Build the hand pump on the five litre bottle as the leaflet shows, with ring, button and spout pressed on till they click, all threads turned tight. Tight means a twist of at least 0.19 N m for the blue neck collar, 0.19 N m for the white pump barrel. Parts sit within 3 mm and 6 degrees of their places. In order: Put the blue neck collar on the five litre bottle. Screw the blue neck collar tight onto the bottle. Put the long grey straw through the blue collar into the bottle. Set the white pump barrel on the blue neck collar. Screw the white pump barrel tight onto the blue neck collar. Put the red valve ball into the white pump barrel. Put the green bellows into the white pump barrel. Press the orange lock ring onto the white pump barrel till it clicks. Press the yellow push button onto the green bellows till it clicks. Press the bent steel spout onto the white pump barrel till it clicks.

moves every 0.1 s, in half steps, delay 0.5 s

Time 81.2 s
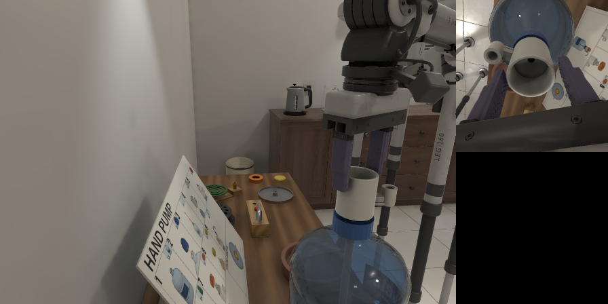C518 R545546349499600500426499433060e617501402

R500500500500456500500
hold
R500500500
hold
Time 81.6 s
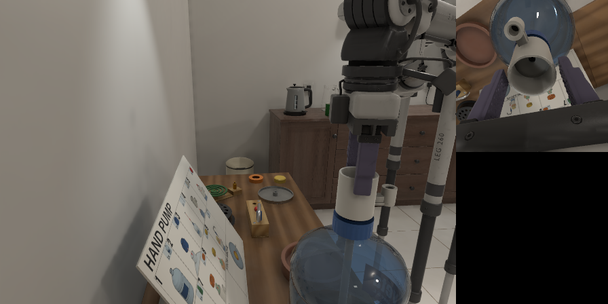C518 R545545349500600500498500400060e617498403

R500500500500500500484
R500500500
hold
hold
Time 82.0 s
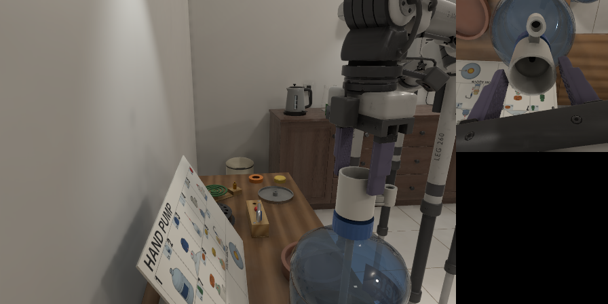C518 R545545349500600500528500404060e617497404

hold
hold
R500500500500526500491
R500500500500568500500
R500500500500598500500
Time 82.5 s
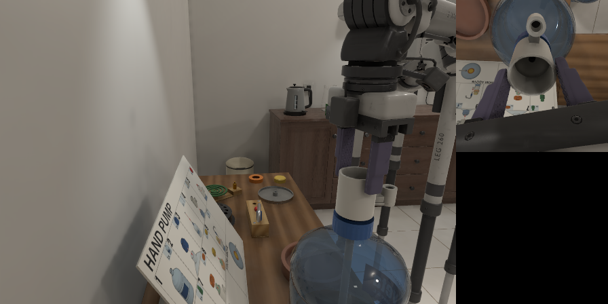C518 R545545349500600500528500404051e617497404

R500500500499608502500
R500500500499610502500
R500500500499610502500
R501500498499610502500
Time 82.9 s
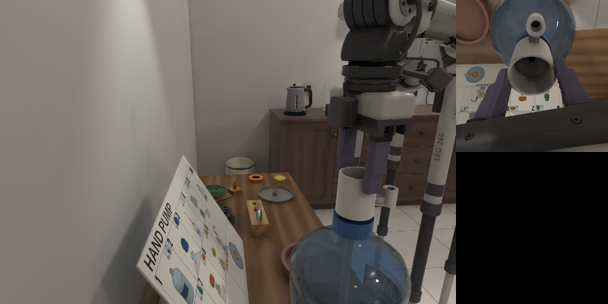C518 R545545349500600500505500400050e617498403

R501500498500612503500
R500500497500612503500
R500500497499610502500
R500500497499610502500
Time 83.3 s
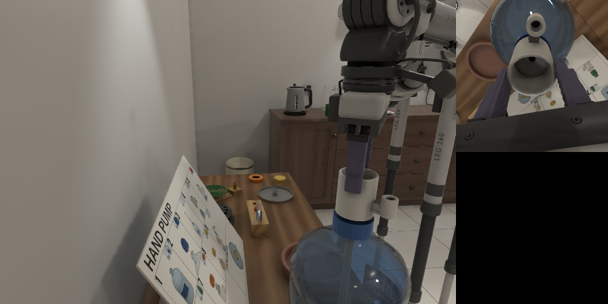C518 R545546349500600500432500427050e617500402

R500500497500610503500
R500500497500610503500
R498500499500610503500
R498500499500610503500
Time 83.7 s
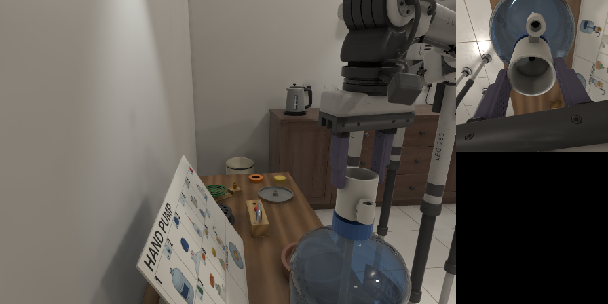C518 R545546349500600500400500500050e617503402

R498500499500610503500
R498500499502612501500
R498500499502612501500
R498500499503610502500
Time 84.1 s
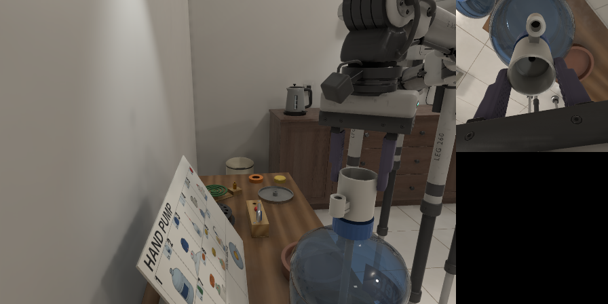C518 R545546349501600499431501572050e617505401

R497500500502610501500
R497500500502610501500
R497500500503610500500
R497500500503612500500
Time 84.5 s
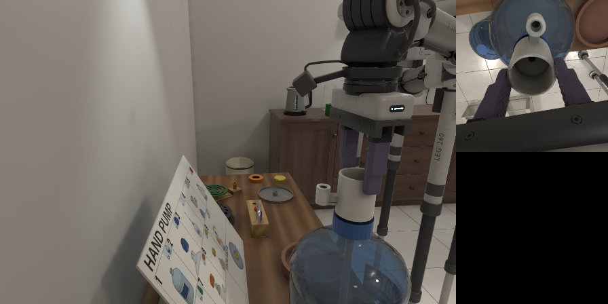C518 R545546349500600499495501600050e618506401

R499500502503612500500
R499500502503610500500
R499500502503610500500
R499502502501610498500
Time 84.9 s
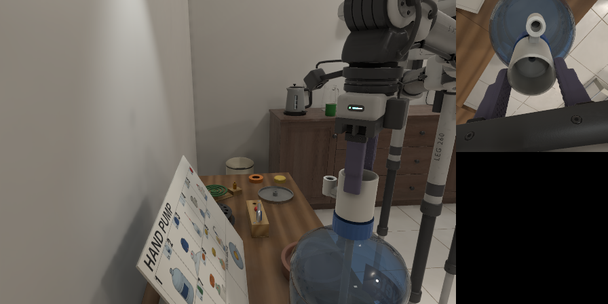C518 R545546348500600499576501565050e618508400

R499502502500610500500
R500500500500586500510
R500500500500544500500
hold
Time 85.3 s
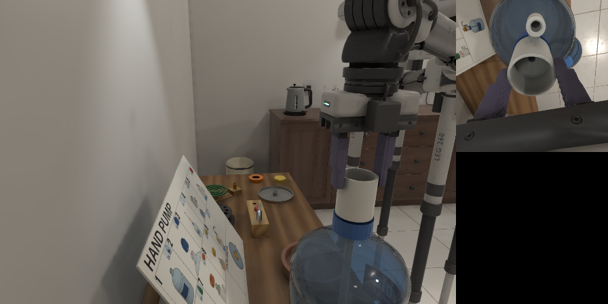C518 R545546348499600499600501500050e617509400

hold
R502500501501476498500
R500500500501432498500
R500500500500400500500
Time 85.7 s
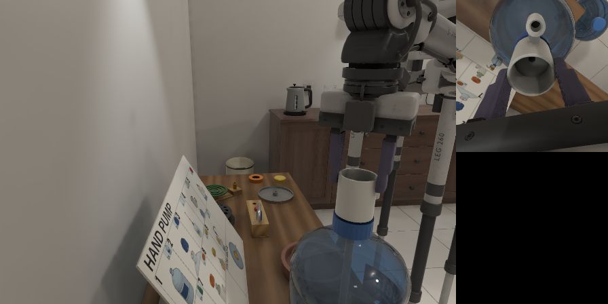C518 R545546349499600500578500437052e617510400

R501500498498390499500
R503500500500390500500
R500500500500390500500
R500500500500390500500e498500499
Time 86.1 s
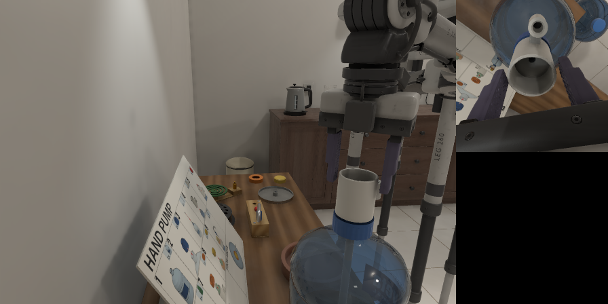C518 R545546349500600500589500454060e617510400

R499500502500390500500
R500500500500390500500
R500500500500390500500
R500500500500390500500
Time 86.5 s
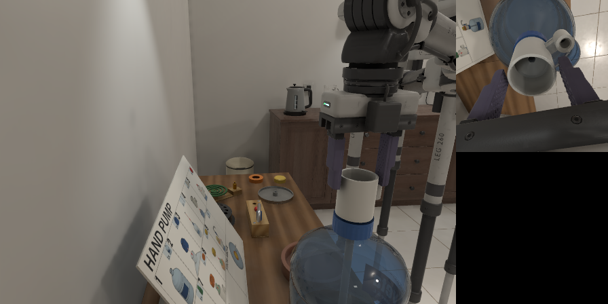C518 R545546349499600500597501522060e617509400

R500500500501390498500
R500500500501390498500
R499500502500390500500
R500500500500390500500
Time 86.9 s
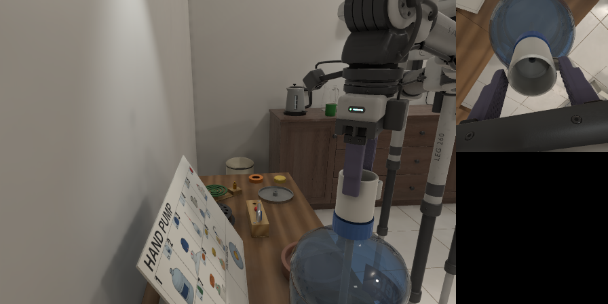C518 R545546349499600500542501591060e617508400

R500500500500390500500
R500500500498390499500
R500500500498390499500
R499500502500390500500
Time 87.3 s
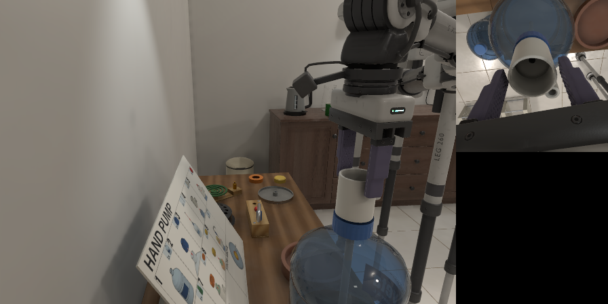C518 R545546349500600500463500593060e617506401

R500500500500390500500
R500498500500388500500
R500498500500388500500
R500500500500390500500
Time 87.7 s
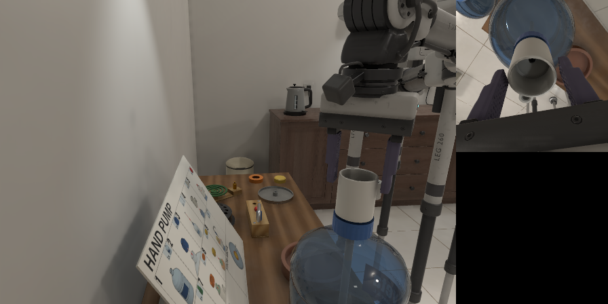C518 R545546349500600499407500538060e618504401

R498500499500390500500
R500500500501390498500
R500500500501390498500
R500500500500390500500e497494500
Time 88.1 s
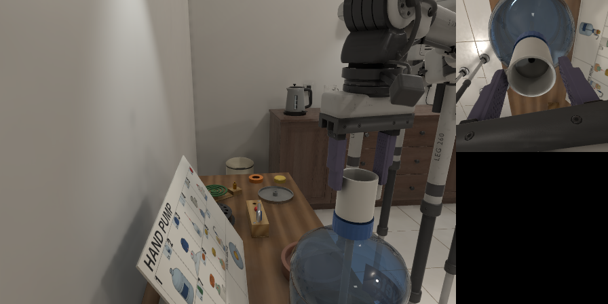C518 R545546349500600500409499458060e618502402

R500500500500390500500
R500500500500414500500
R500500500500458500500
R500500500500488500500
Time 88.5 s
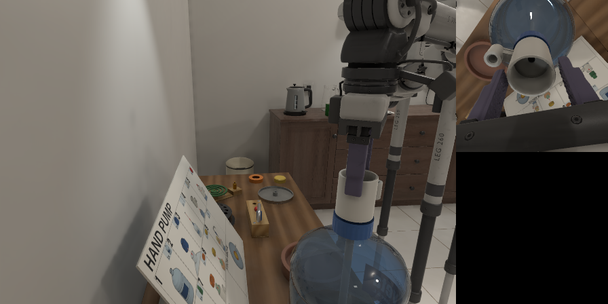C518 R545546349500600500458500409060e617500403

hold
R500500500
R500500500500502500484
hold
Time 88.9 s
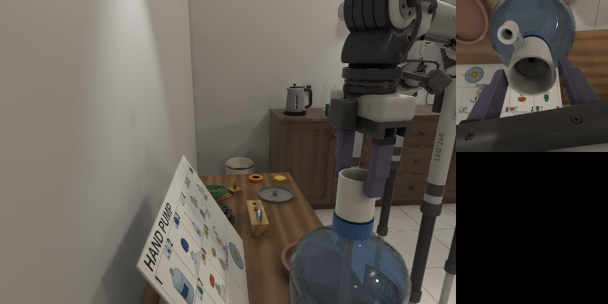C518 R545546349500600500526500403060e617498403

hold
hold
hold
hold
R500500500500524500500
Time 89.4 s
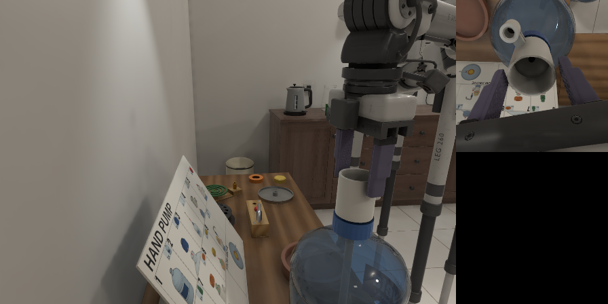C518 R545546349500600500526500403060e617498403

R500500500500566500492
R500500500500596500500
R500500500500606500500
R500500500500608500500
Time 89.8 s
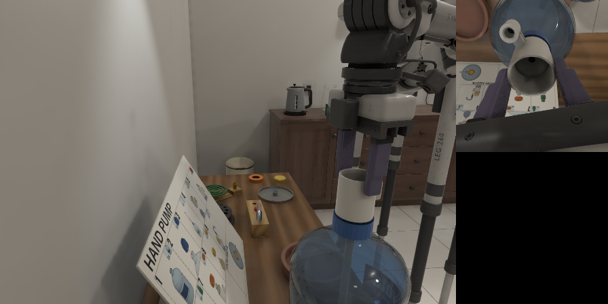C518 R545546349500600500526500403051e617498403

R500500500500610500500
R500500500499610502500
R500500500502608501500
R500500500502608501500
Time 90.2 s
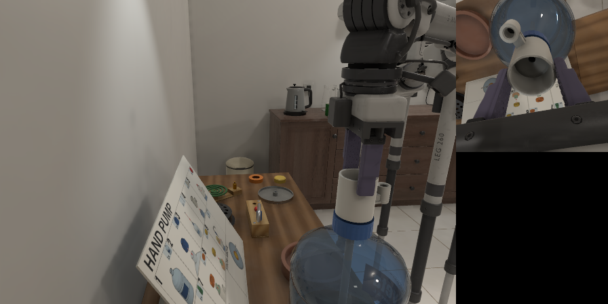C518 R545546349500600500485500401050e617500403

R500500500500610503500
R498500499499610502500
R498500499499608502500
R498500499500608503500
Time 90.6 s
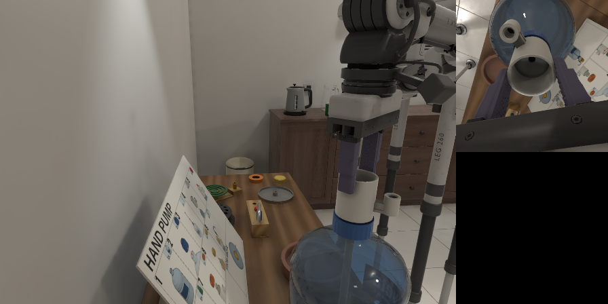C518 R545546349500600500413500450050e617502402

R498500499502608501500
R498500499502610501500
R498500499500610503500
R498500499500608503500
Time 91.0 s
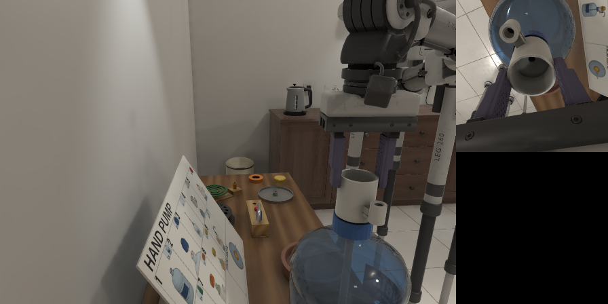C518 R545546349500600500404500528050e618504401

R498500499502608501500
R498500499502610501500
R498502499502610501500
R498502499502608501500
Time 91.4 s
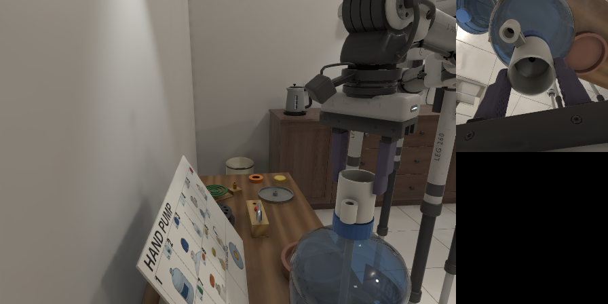C518 R545546349501600500444501583050e617506401

R497502500502608501500
R497502500502608501500
R499502502503610500500
R499502502503600500500
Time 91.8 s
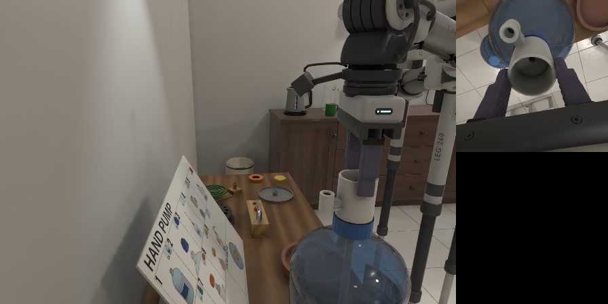C518 R545546349500600499521501598050e618507400

R500502500503580500500
R500500500503566500500
R500500500500562500500
R500500500500548500500
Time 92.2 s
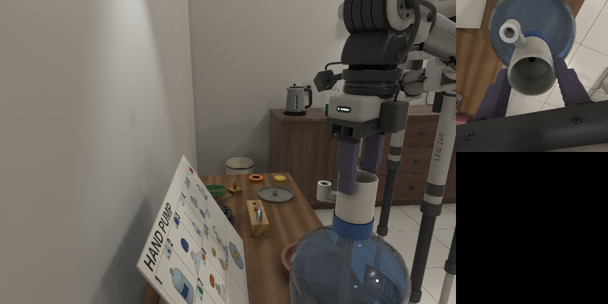C518 R545547349500600499589501545050e618509400

R500500500500526500500
hold
hold
R500500500500502500511
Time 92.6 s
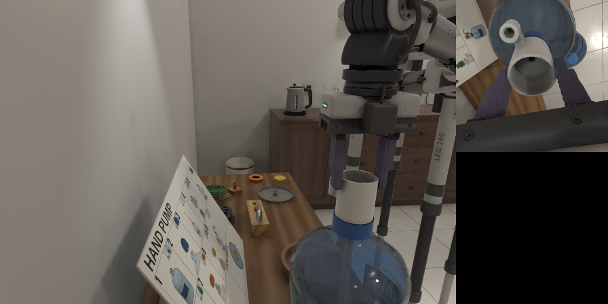C518 R545547349500600500599500489050e617510400

hold
hold
hold
R500500500500500500500
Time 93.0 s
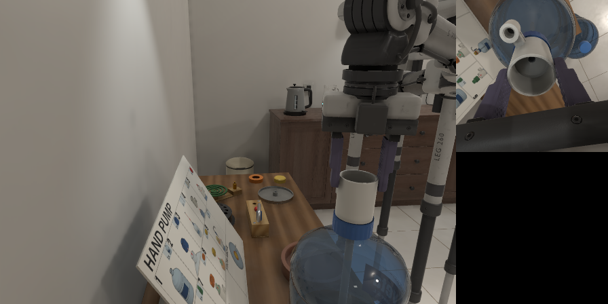C518 R545547349499600500596500473050e617510400

hold
hold
R500474503
R497450510
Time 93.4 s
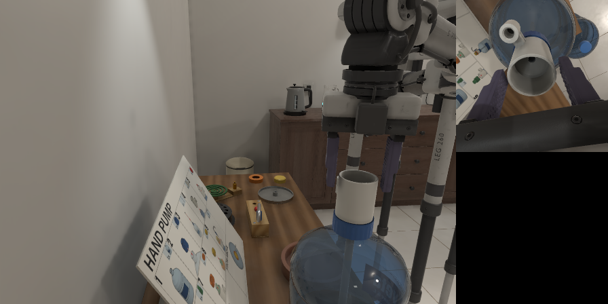C518 R545547349499600500596500473061e617510400

R490446540e504458511
R483464570500500500497e520462510
R479494587
R475522594
R476542592
R477552590
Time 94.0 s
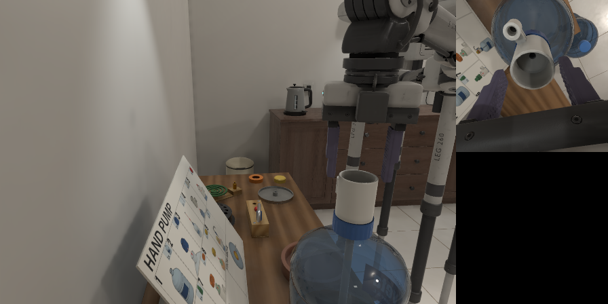C518 R544540350499600500596501473061e617505401

R478556589501500498495
R478558586501500498492
R477560583
R479562582502500501497
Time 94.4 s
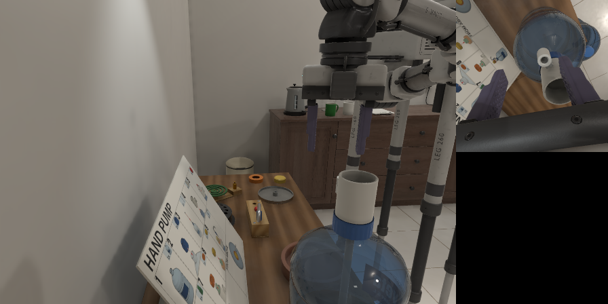C518 R540540369499600499596500472058e623504401

R477562583
R479562584
R479560584500500500500
R479560582500500500495
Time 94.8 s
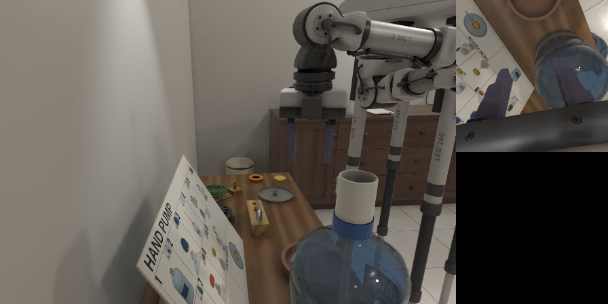C518 R535552388500600500596500473050e624508400

R477560583
R477562583500500500497
R479562584
R480560583
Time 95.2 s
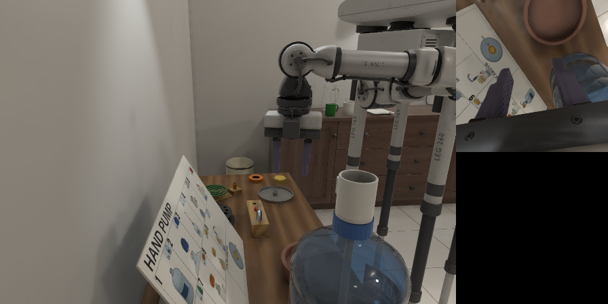C518 R531566406500600500596500473047e621513399

R479560582
R477562583500500500495
R477562583
R480558580
